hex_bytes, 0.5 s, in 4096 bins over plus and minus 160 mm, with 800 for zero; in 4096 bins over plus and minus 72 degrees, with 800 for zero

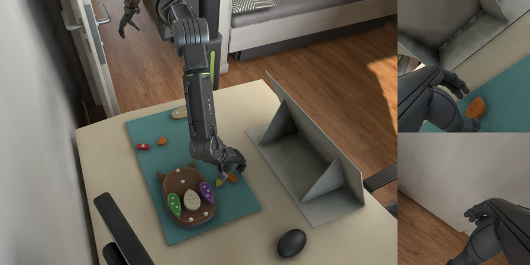R -384 883 1570, 27 96 8, -90 28 -34, 81, tips 13 -10 103, 18 89 104, 3 90 105, -11 90 102, -24 88 86. L 110 787 544, 0 100 1, -86 0 -51, 40, tips 12 -12 104, 20 -65 105, 5 -66 105, -8 -34 56, -18 -32 50. Base. Camera 1571, 0 74 67, 100 0 0

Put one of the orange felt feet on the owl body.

8008008008008008000008008008008008008008008008008008008008008008008087FA8918047FA7F3BC38017C28028018538028008497F5800800800800800800800800800
